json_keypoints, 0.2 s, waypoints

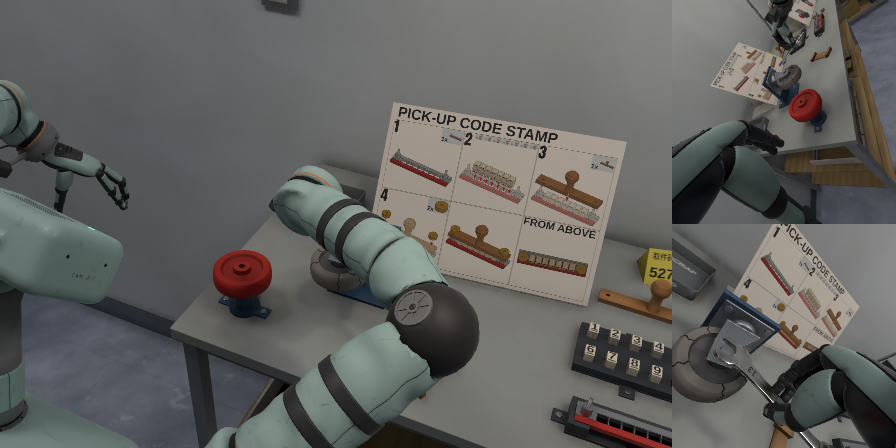R 584 -222 1013, 4 -4 -100, 89 -46 5, 9, tips 13 29 104, 18 51 105, 4 50 106. L 480 201 1056, -1 0 -100, -64 76 0, 81, tips 13 10 103, 18 -89 104, 3 -90 105. Base. Camera -156 -493 1682, 74 31 -60, 41 -91 3
{"right": {"points": [579.8, -217.7, 1132.6, 571.2, -215.5, 1012.0, 597.2, -229.0, 1013.5], "thumb": [13.2, 28.5, 104.3], "index": [17.5, 50.6, 104.9], "middle": [3.6, 50.3, 105.6]}, "left": {"points": [480.2, 200.7, 1176.0, 447.2, 239.0, 1056.1, 512.0, 162.1, 1055.9], "thumb": [12.7, 10.4, 103.3], "index": [17.8, -89.1, 104.2], "middle": [3.4, -89.6, 105.2]}, "base": [0.0, 0.0, 0.000]}

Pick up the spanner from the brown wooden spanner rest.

{"right": {"points": [589.1, -137.1, 1131.2, 583.6, -137.6, 1010.9, 603.0, -132.9, 1011.7], "thumb": [13.9, 38.0, 101.4], "index": [17.3, 45.3, 103.2], "middle": [3.7, 47.3, 104.2]}, "left": {"points": [479.9, 200.9, 1175.8, 446.7, 239.0, 1055.9, 512.1, 162.6, 1055.7], "thumb": [12.7, 10.3, 103.3], "index": [17.8, -89.0, 104.3]}, "base": [0.1, 0.0, 0.000]}
